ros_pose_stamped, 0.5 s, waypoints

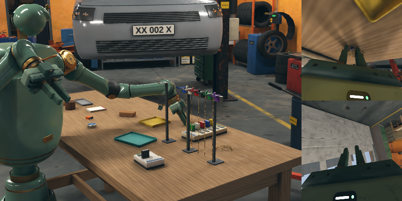R 512 -335 356, 81 -16 -57, 21 98 1, 20. L 521 649 16, 47 9 -88, -15 99 2, 22. Base. Camera 1198 -1178 595, -42 88 -23, 90 43 -2
right_pose: {position: {x: 0.5120, y: -0.3347, z: 0.3565}, orientation: {x: 0.095, y: 0.881, z: -0.043, w: 0.462}}
right_gripper: {position: 0.0205}
left_pose: {position: {x: 0.5212, y: 0.6492, z: 0.0156}, orientation: {x: -0.069, y: 0.966, z: 0.030, w: 0.248}}
left_gripper: {position: 0.0221}
base: {forward: 0.0000, left: 0.0000, turn_left: 0.000}

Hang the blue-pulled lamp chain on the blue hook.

right_pose: {position: {x: 0.5132, y: -0.3341, z: 0.3563}, orientation: {x: 0.095, y: 0.881, z: -0.043, w: 0.461}}
left_pose: {position: {x: 0.5209, y: 0.6474, z: 0.0141}, orientation: {x: -0.065, y: 0.966, z: 0.029, w: 0.247}}
left_gripper: {position: 0.0000}
base: {forward: 0.0001, left: -0.0001, turn_left: -0.001}
